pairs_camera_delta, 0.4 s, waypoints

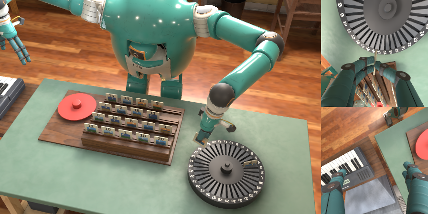R -591 -217 1402, -1 70 71, 80 43 -42, 126, tips 0 -75 146, 12 74 147, -12 74 147. L 145 99 1192, -14 57 81, -54 64 -54, 0, tips 0 7 144, 12 -6 146, -12 -6 146. Base. Camera 1039, 0 -70 -71

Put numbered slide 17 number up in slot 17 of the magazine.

R: position x=+0 y=+0 z=+1 rotation rx=+0.1 ry=+0.0 rz=+0.0 index index_x=+0 index_y=+0 index_z=+0 middle middle_x=+0 middle_y=+0 middle_z=+0 | L: position x=+19 y=+22 z=-14 rotation rx=+1.2 ry=+2.4 rz=+3.3 thumb thumb_x=+0 thumb_y=-29 thumb_z=-20 index index_x=+0 index_y=+24 index_z=-14 middle middle_x=+0 middle_y=+25 middle_z=-15 | base forward=+0 left=+0 turn_left=+0.0
